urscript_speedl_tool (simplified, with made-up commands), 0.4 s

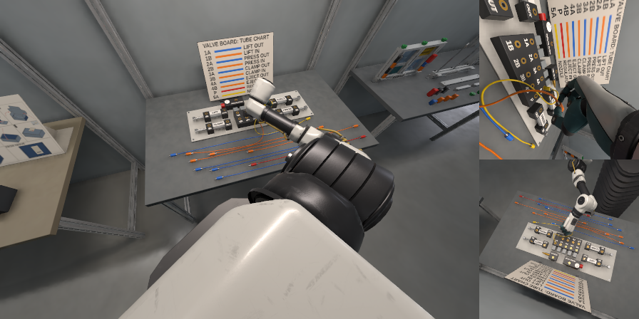R 139 545 632, 60 76 25, -50 11 86, 3, tips 18 34 106, 19 58 108, 6 45 63, -10 43 56, -22 42 51. Base. Head -45 60. Camera 695, 0 87 50, 100 0 0

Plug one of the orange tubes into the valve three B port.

speedl(in_tool([0.063, 0.032, -0.052, -0.14, 0.67, 0.25]), a=5)
rq_move(255)
set_thumb([0.000, 0.000, 0.000])
set_index([0.002, -0.002, -0.002])
set_middle([0.000, 0.000, 0.000])
set_ring([0.000, 0.000, 0.000])
set_little([0.000, 0.000, 0.000])
set_base([0.000, 0.000, 0.000])
set_head([0.00, 0.00])
